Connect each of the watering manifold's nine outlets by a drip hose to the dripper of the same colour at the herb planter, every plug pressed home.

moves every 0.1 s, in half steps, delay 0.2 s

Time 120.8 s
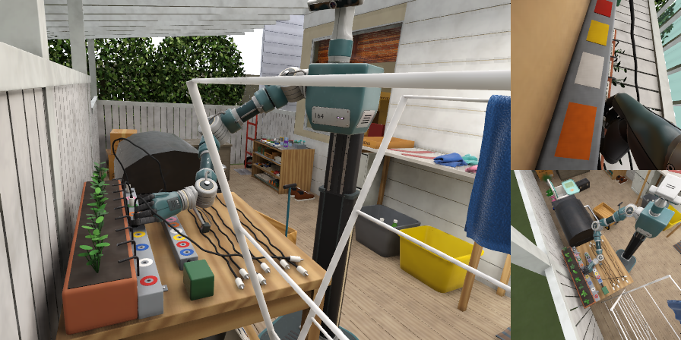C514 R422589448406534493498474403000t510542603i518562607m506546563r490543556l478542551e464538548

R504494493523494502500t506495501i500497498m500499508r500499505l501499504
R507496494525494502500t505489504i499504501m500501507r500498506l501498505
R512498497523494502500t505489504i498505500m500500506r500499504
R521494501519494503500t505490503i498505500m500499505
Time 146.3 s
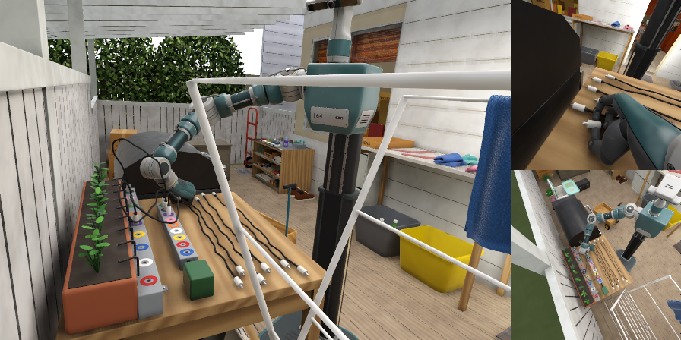C514 R438603525481590540591500542000t517535606i523557607m507544566r490540559l479539554e455520553

hold
R509476502i498487493m500501498r499501499l500501499
R518450506
R547442521501502502500
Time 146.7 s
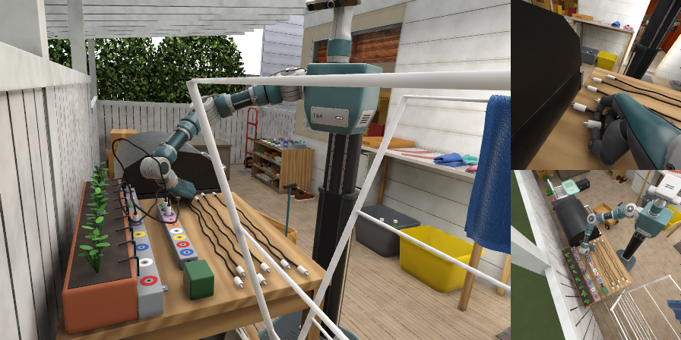C514 R439602525481590540590500543000t516535606i523557607m507544564r490541557l478541552e455519554

R574450530497504503500t502510495i497491495r500501499l500501499
R571450527487512507500t503511494i498490494
R549444512481522513500t503512493i499488493r500501499
R529442499477526516500t502514492i502486492
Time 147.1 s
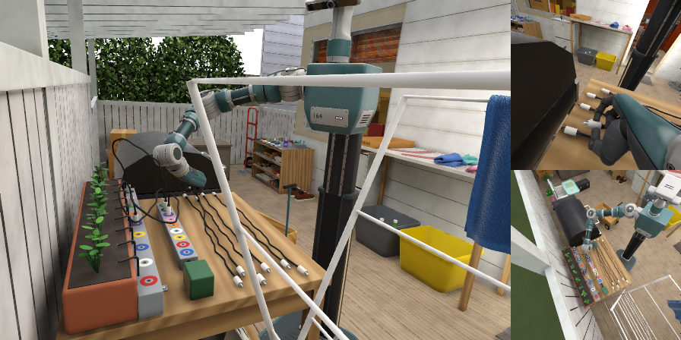C514 R450591530480591537592505539001t516535606i519557608m507545563r490542556l478542551e456512568

R516444492475526517500r500501500
R510446489475526517500t502512494i498489494
R506448490475526517500t502508496i498492496m500500499
R501450489475526517500t502506497i499494497
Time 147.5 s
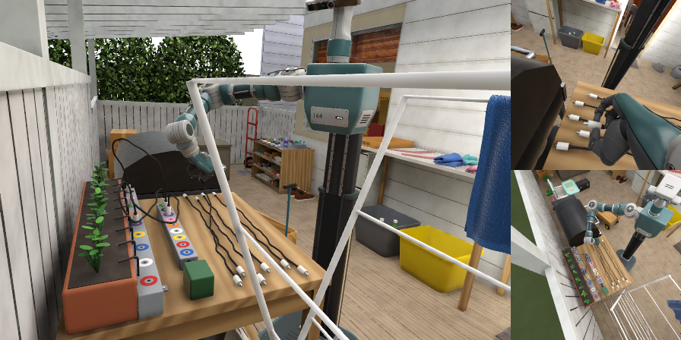C514 R454579528474593525596521519001t516535606i521557608m507545563r490543556l478542551e459503581

R499454488475526517500
R494458485475526517500
R489460482475526517500i501493496
R485464481475526517500
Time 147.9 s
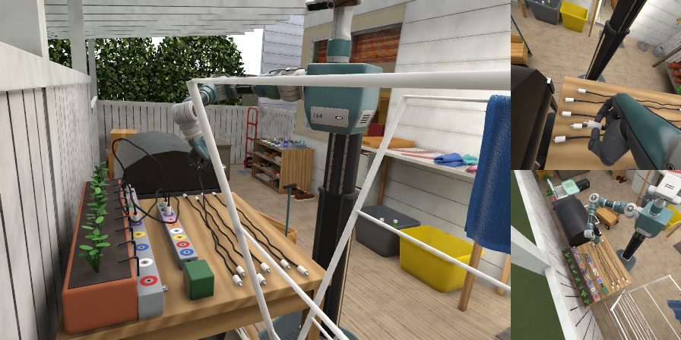C514 R453569525466593514594535496002t516534606i518557608m507545562r490543556l478542551e463495591

R482468480475524517500
R478474481476524519500
R476478479476526519500
R474482478475526517500
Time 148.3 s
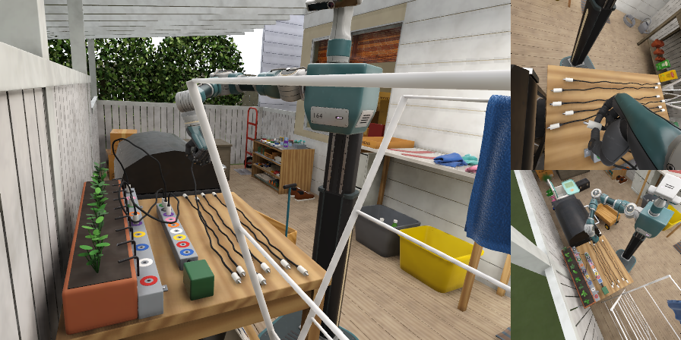C514 R448563521457590505586543472002t516534606i518557608m507545562r490543556l478542551e467490597

R472486478475526517500t500507497m500500501
R470490479476526519500
R470492479476524519500
R470494479474524517500i502492496
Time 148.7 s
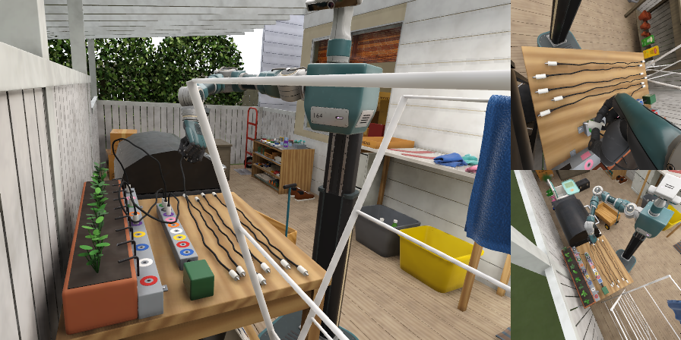C514 R441559516446584499572546448002t515534606i518557608m507545563r490543556l478542551e470487601

R470498479474524517500t501508496i502491495
R468500480476526519500
R468500480476526519500t501510495i501490494
R468500480476526519500t502511494i502489493
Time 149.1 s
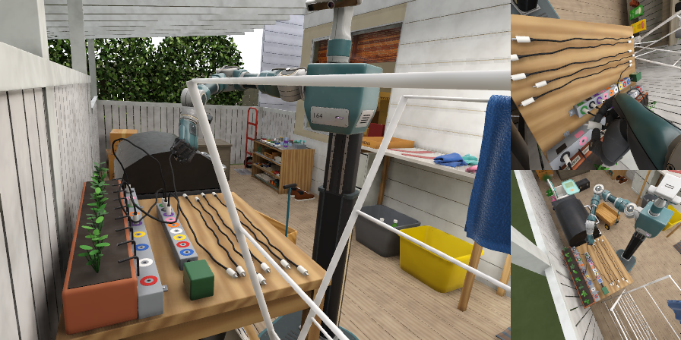C514 R433559511435576496555543429002t514534606i519557608m507545563r490543556l478542551e472486603

R468500480476526519500t503513493i503487492
R467500478476524519500t503514493i502486492
R465502478476524519500i499488493
R465502478474526517500i502487492
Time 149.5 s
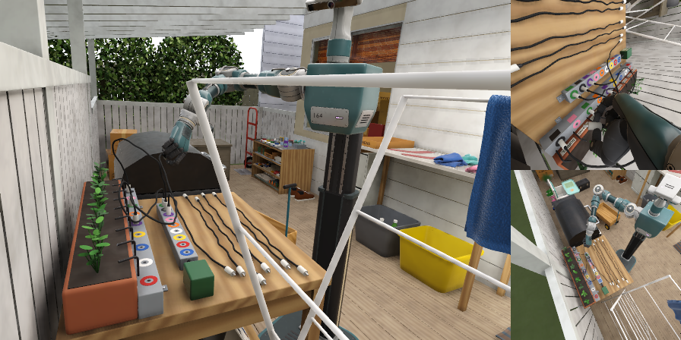C514 R425558507425566496535535413001t513535606i519557607m507545563r490543556l478542551e471487602

R463502477474526517500t503512493i500489493
R460502475476526519500t504511494i498492495
R458504474476526519500t504512494i499490494
R456508472474526519500t505514493i499488493
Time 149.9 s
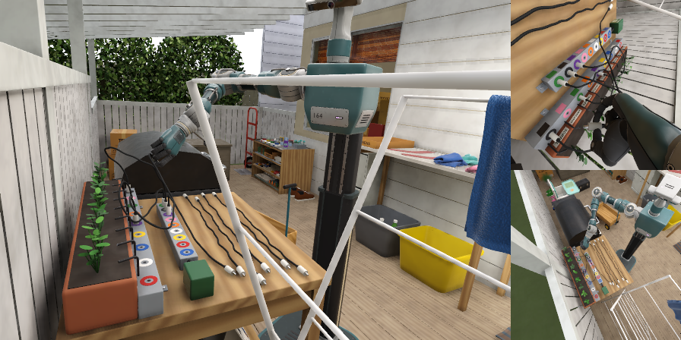C514 R416559502417556500515521403001t512535606i522556608m507545563r490543556l478542551e468491598

R454512473476524519500t505512494i500489494
R456522474477522516500t506514492i501487492
R461532479483518513500t506513493i500488493e475532453
R474542488490510509500t506514492i500487492e482526461
